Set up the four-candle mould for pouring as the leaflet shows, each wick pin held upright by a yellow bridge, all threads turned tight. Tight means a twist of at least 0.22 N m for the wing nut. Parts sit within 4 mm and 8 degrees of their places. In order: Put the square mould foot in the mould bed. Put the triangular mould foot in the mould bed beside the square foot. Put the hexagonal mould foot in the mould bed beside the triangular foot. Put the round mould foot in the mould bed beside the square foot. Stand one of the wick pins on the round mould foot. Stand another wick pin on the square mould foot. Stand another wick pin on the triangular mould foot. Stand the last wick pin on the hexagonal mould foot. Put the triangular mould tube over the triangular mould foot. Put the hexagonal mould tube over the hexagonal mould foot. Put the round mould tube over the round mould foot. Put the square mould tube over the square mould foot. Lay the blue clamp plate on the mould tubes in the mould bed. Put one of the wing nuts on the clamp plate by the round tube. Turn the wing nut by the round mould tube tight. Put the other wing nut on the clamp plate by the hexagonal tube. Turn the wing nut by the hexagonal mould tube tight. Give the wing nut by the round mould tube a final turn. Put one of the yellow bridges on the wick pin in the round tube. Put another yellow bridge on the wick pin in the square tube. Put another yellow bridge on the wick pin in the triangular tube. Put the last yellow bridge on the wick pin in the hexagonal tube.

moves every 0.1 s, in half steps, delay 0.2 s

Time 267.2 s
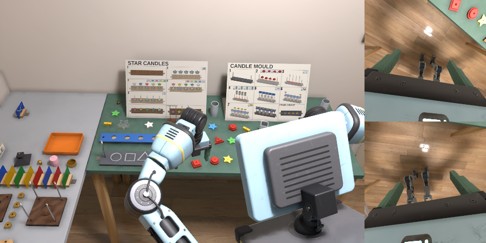C543 R611724434499600500594501533110e687688433 L514734442501600500594499534110e479692375

hold
R500494500e493518516 L500494500e498516508
R500478498e480542535 L502478500e493536518
R500464500502500500500e468546542 L500462500502500500500e495538524
R500454502e464532534 L500452500e503528524
R500450500e473502517 L500450500e511518525
R500458500e488480503 L500458500e515512521
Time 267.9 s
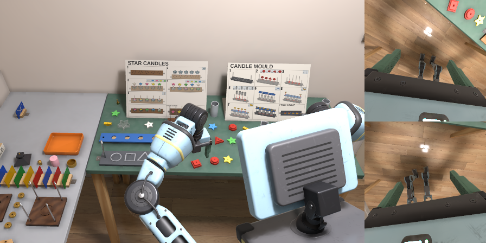C543 R611718434499600501594501533110e683694439 L514727442500600501594499534110e478697378

R500472500e498474498 L500474500498500500500e509498511
R500488502e504480498 L500492500e502490502
R500500502498500500500
hold
R500502500
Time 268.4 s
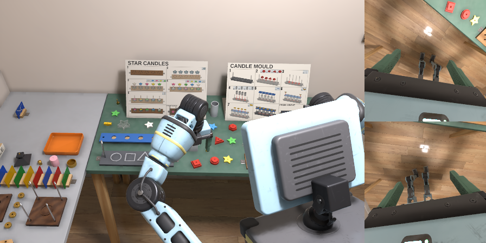C543 R611710434499600501594501533110e679691441 L514720442500600500594499533110e480699382

hold
R504498500
R516498501e523490489
R536502504e541482478
R564514508e576488464
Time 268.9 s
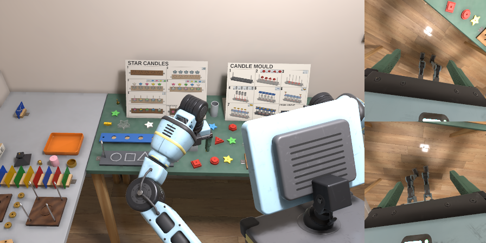C543 R612711434499600500594501533110e680692441 L514720442500600500594499533110e480699382

R586530511500500500500e599494449
R598540511e606502438
R598540511e596520439
R596538511
R595540513
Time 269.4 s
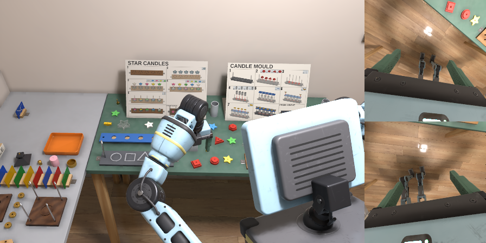C543 R632717437499600501594500533110e701690430 L514720442500600500594499533110e480699382

R595540513
R592538511498500498500
R572528508
R548518507
R522508503
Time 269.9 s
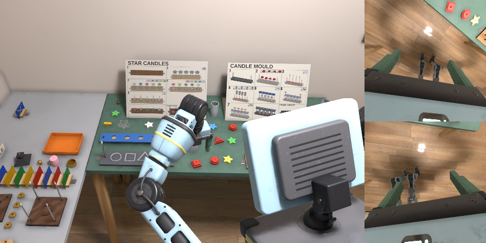C543 R657728440500600500594500533110e722701413 L514720442500600500594499533110e480699382

R506502502
hold
R500500500
hold
B505498499
B515496498
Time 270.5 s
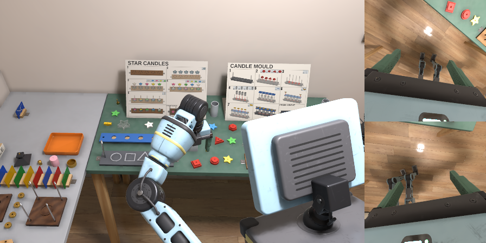C543 R662729441500600500594500533110e725704409 L514720442500600500594500533110e480699382

B526493497
B535490495
B544487494
B551485493
B557484493
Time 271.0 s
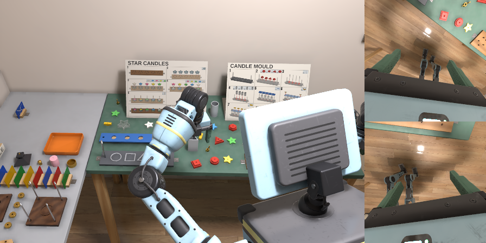C543 R662729453500600500595500532110e725704417 L514720456500600500595499532110e480699393

B562483492
B564481491
B564481491
B563481491
B561483492
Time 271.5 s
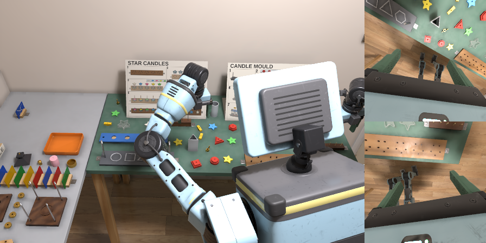C543 R664729485500600500596500529110e726704446 L517720492501600500596499529110e480699429

B557484493
B551485493
B543487494
B534490495
B525493497
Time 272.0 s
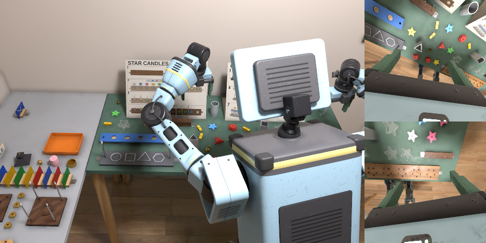C543 R667730515500600500597500526110e728704476 L520720527500600500596500527110e482699466

B515496498
hold
hold
hold
hold
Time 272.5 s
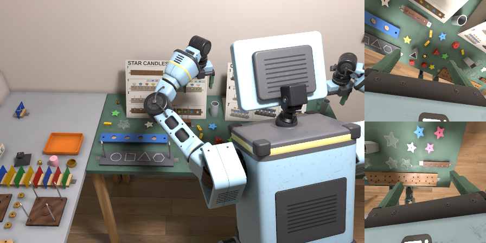C543 R668730524500600500597500525110e729704487 L521720537500600500597500526110e483699479

hold
hold
hold
L501506484500500500460e487494489
L500518468500498500460e471490476
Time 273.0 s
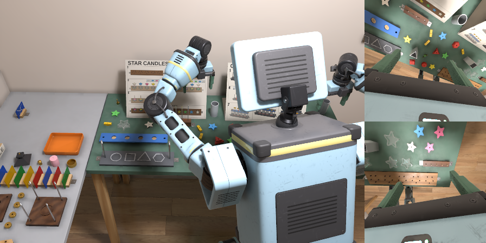C543 R668729524500600500597500525110e729704486 L521720537500600500597500526110e483699479

L499542446500496500460e452496457
Re500498498 L500564430500496500460e443492443
L500578420500494500473e443494437
L501578418e449510441
L501578418498496498500e455522447
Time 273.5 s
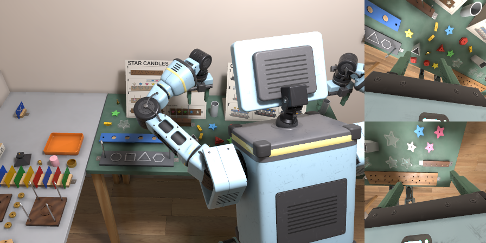C543 R668730524500600500597500525110e729704486 L521731524500600501596500528059e474697470

L500582420498494498500
L500578422500494500500
L500578420500494500500
L500578420
L500572426498496500500
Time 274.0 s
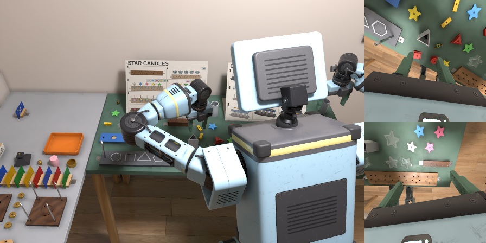C543 R668729524500600500597500525110e729704486 L522752502500600501594500533053e462703456

L501558442498496500500
L500542460
L499520480500498500500
L500506494
hold
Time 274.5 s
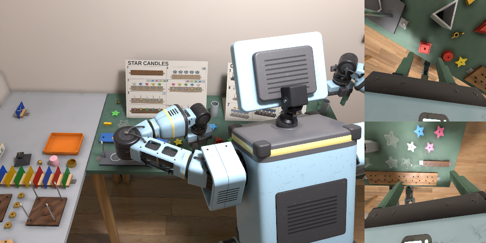C543 R668729524500600500597500525110e729704486 L522768486500600500593500536053e457712446

hold
L500526500
L502554500
L500574500
L500576500
L500564500
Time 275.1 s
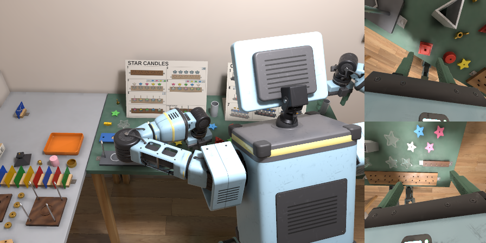C543 R668729524500600500597500525110e729704486 L522774486500600500593500537053e457715446

L502546500
L500524500
hold
L500500500
L500500500500500498460
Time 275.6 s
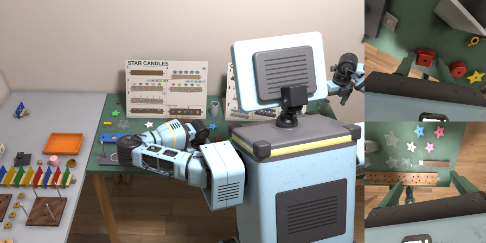C543 R668729524500600500597500525110e729704486 L522788486500600500593500537053e458722446

L500500500500500500460
L500498500500500500460
L502500500500500500490
L500500500500500500490
L500500500500500500490
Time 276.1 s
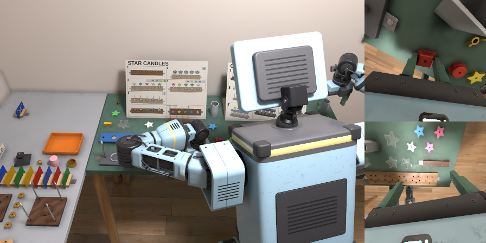C543 R668729524500600500597500525110e729704486 L522788486500600500593500537037e458722446

hold
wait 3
L496478500
L488456497500502500500
L460452492500506500500
L431460486498510500500
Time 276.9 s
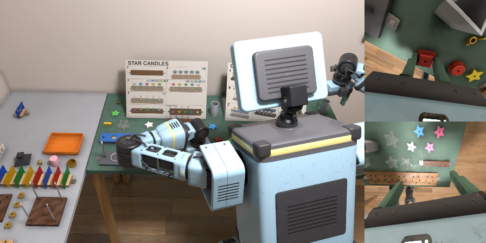C543 R668729524500600500597500525110e729704486 L521785486500600500593500537037e457722445

L409474481498512500500
L399488480500512500500
L397496484500514502500
L396498490498514502500
L398496496498514500500
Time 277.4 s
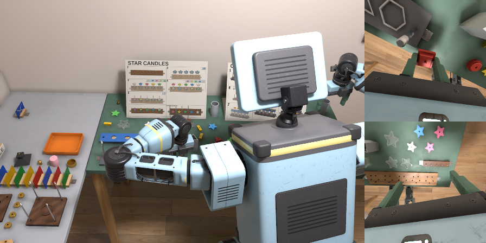C543 R668729524500600500597500525110e729704486 L500777482501600500596499527037e452716425

L398496504500516500500
L399496514500516502500
L399496522500514502500
L402498529500514502500
L404496535500514500500e497492518
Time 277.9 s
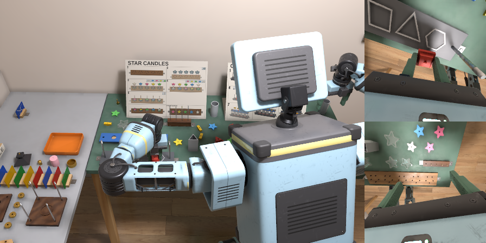C543 R668729523500600500597500525110e729704486 L473776483501600499599500514037e451714410

L406496537500514500500
L412496535500514502500
L441510523500510502500
L469520514
L490516505
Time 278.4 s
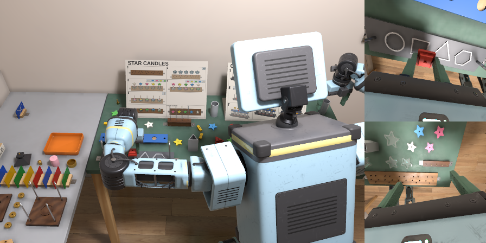C543 R668729524500600500597500525110e729704486 L448776491501600499600499501037e451713415

hold
hold
hold
L500512500
L500522498
L502524498
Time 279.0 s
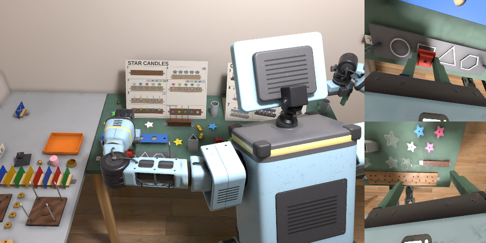C543 R668729524500600500597500525110e729704486 L446778492500600499600500500037e451714417

L500518498
L500510500
L500504500
hold
hold
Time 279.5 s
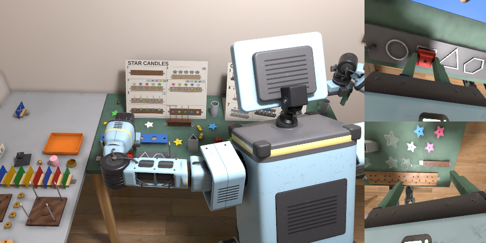C543 R668729524500600500597500525110e729704486 L446783492500600499600500500037e451715417

hold
L500504500
L498508500
L498510500
L500508500
L500508500
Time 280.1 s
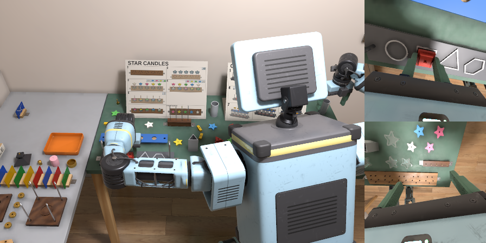C543 R668729524500600500597500525110e729704486 L446784492500600499600500500037e451715417

L500510500
hold
L500500500
hold
hold
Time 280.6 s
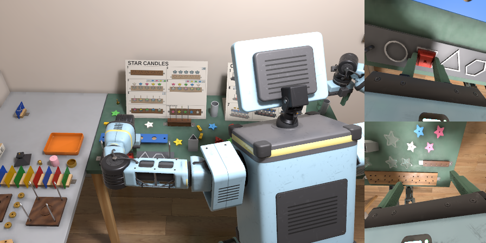C543 R669729523500600500597500525110e729704486 L445785492500600500600500500037e451715417

hold
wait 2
L500502500500500500510
L500502498500500500509
hold
hold
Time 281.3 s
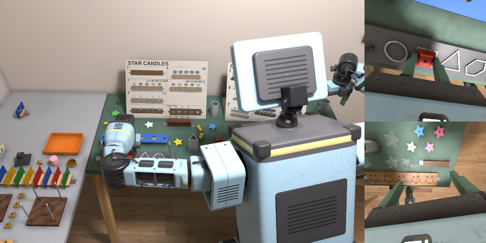C543 R668729524500600500597500525110e729704486 L445785492500600499600500500042e451715417

L500498500
L500484500
L500466500
L504450500
L512446503500502500500
L541450514500512500500
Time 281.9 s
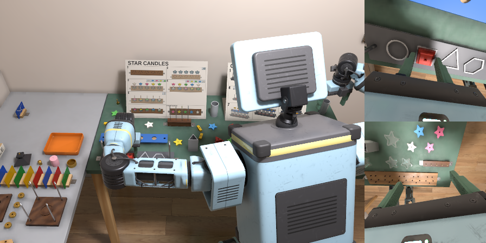C543 R668729524500600500597500525110e729704486 L445782492500600499600500500046e451715417

L573458524500524500513
L593470529500530500500
L600480532500530500500
L602486532500532500500e505492550
L602486532500532498500
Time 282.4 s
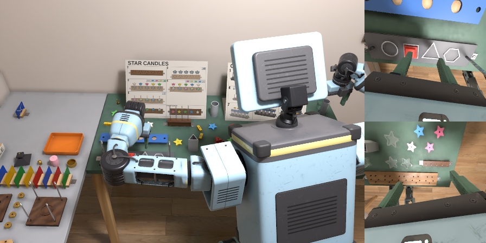C543 R668729524500600500597500525110e729704486 L459770496500600500599500486059e451713420

L602486534500532498500
L602488534500532500500
L602486532500532500500
L602486532500532498500e526492576
L602486532500532498500e530488576
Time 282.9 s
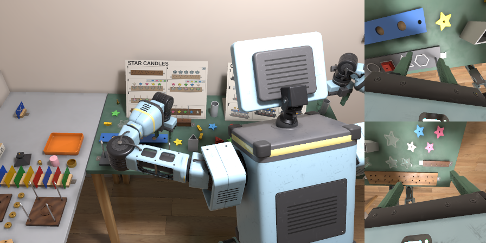C543 R668729524500600500597500525110e729704486 L487766505499600500590500457059e454712436

L602486534500532500500e536490578
L602486532500532500500e544494581
L602486534500532500500e548494579
L602486532500532500500e554494577
L604486532500532500500e564492578
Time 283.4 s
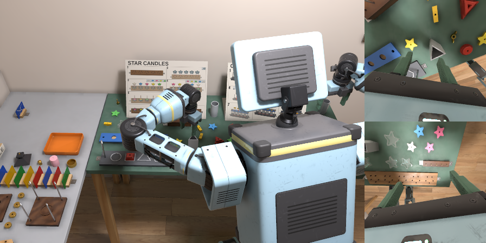C543 R668729524500600500597500525110e729703486 L515762514500600500573500432059e463710458

L602486532500532498500e568490572
L600492532500530498500
L589518529502528500500
L575548524502524500500
L545576515500514500500
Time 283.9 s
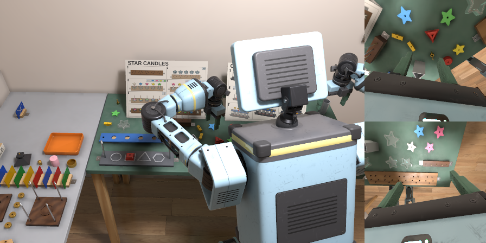C543 R668729524500600500597500525110e729704486 L539759522500600499552500415059e480708478

L518590507e514542509
L502580500
L500556500502500498500
L500528500
hold
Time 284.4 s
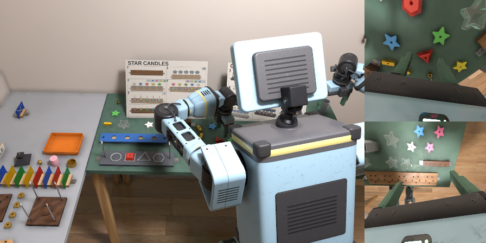C543 R668730524500600500597500525110e729704486 L553777526499600500540500408059e489717485

hold
L500500500
L498502500
L486512495
L472522490
L476530493498502500500
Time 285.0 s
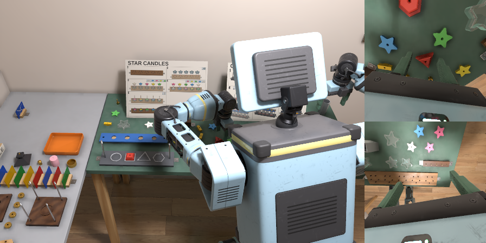C543 R668729524500600500597500525110e729704486 L553781526500600501540500408059e489719484

L490534497
L500524500500500500500
hold
hold
L500500500500500500460
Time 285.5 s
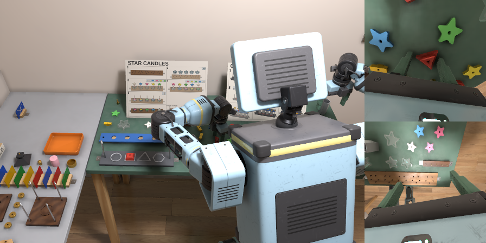C543 R668729524500600500597500525110e729704486 L549788525500600500539500408059e486723482

L500500500500500500460
L500500500500500500460
L500500500500500500460
L500500500500500500490
L500500500500500500490
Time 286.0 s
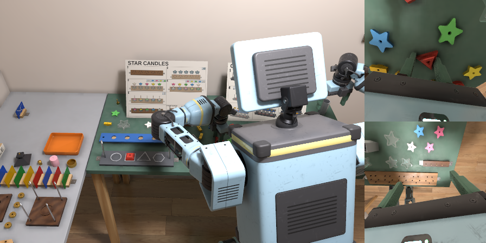C543 R668729524500600500597500525110e729704486 L549788525500600500539500408042e486723482

L500500500500500500490
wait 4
L496474500
L486450503500502500500
L451448509500506500500e469464480
L415464513500510500500
L393480518500510500500
L387496516498512500500
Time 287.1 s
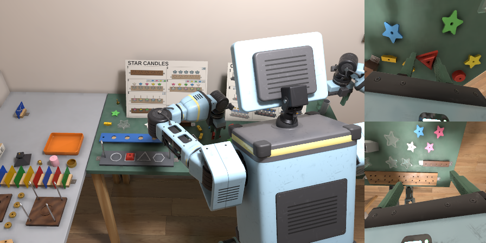C543 R669729524500600500597500525110e729704486 L542779526500600500536500407042e483719480

L387500514500512502500
L387500510500512502500e459492454
L386500498500514500500e457490448
L387498484500514500500e457492444
L392500468500514502500e456496433
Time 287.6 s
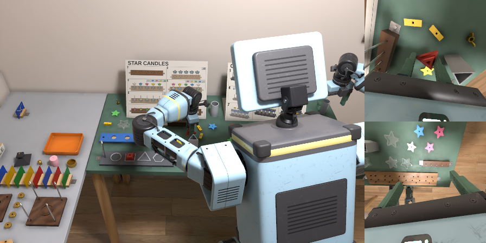C543 R668729524500600500597500525110e729704486 L511778529500600500525500403042e470716467

L396500454500514502500e456496425
L407500439500514500500e457494415
L412500429500514500500
L418500421500512500500
L422500418500512500500
